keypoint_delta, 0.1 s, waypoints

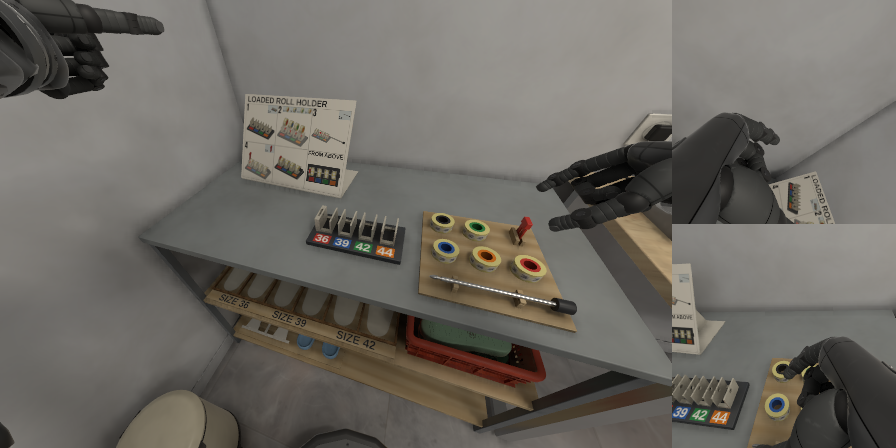R 276 184 233, -62 73 29, 43 1 90, 48, tips 15 4 124, 16 90 125, 6 44 74, -10 40 66, -22 39 60. L -264 -1 350, 28 8 96, 96 -5 -28, 72, tips 15 12 123, 15 -105 124, 6 -44 75, -10 -40 66, -21 -39 60. Base. Camera 1267, -3 67 74, 100 4 0

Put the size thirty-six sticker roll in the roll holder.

R495510527560544480546536476t500500500i500500500m500500500r500499500l501500500 L499500500497500501505500499t500500500i500500501m500500500r500500501l500500500 B500500500
